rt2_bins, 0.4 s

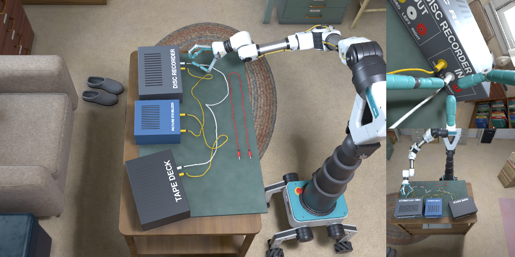R 641 -603 76, 90 -2 -44, 21 -86 46, 23, tips 0 -18 168, 15 9 167, -15 9 168. Base. Camera 795 769 1785, -7 -50 -86, -99 10 2

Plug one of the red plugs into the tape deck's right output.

0 96 211 137 111 159 191 222 128 128 128 128 128 128 128 128 128 128 128 128
